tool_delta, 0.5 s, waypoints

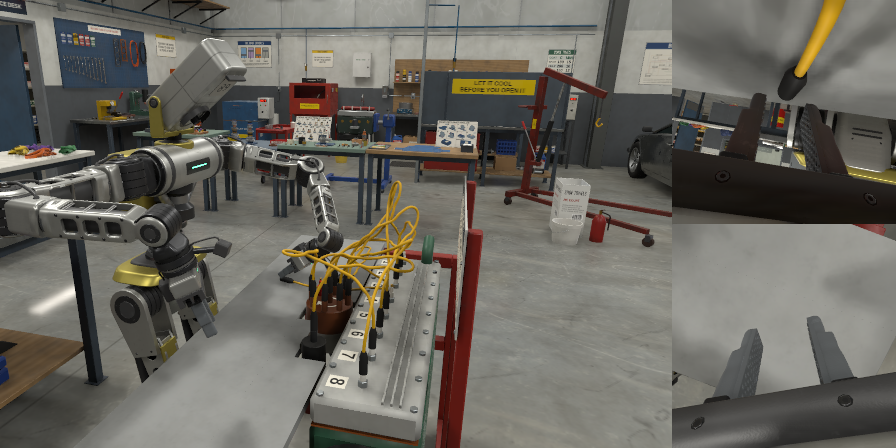R -229 434 799, 32 94 11, 32 0 -95, 40. L -147 575 1399, -66 64 39, -50 0 -86, 32. Base. Camera 610, 0 28 96, 100 -2 0

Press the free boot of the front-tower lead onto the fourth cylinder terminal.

R500500500 L516501510502500501500 B500500500
